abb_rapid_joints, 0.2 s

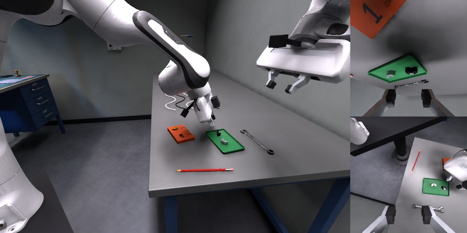R joints 8 29 8 72 15 103 40, 644 -152 255, -46 21 -86, 41 91 0, 41. L joints 14 29 11 108 31 26 115, 689 62 74, 20 -42 -89, 89 46 -1, 41. Camera 167 -243 366, 65 63 -43, 69 -72 -2
T_ROB_R: MoveAbsJ [7.7,29.3,7.6,71.7,15.5,102.9,39.8], vmax, fine, tool0;
T_ROB_R: g_MoveTo 41.5;
T_ROB_L: MoveAbsJ [14.1,28.7,11.0,108.1,30.5,25.6,114.5], vmax, fine, tool0;
T_ROB_L: g_MoveTo 41.0;

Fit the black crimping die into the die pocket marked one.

T_ROB_R: MoveAbsJ [7.7,29.4,7.6,71.6,15.3,103.0,39.8], vmax, fine, tool0;
T_ROB_L: MoveAbsJ [21.0,31.8,5.7,105.8,35.6,20.1,118.0], vmax, fine, tool0;
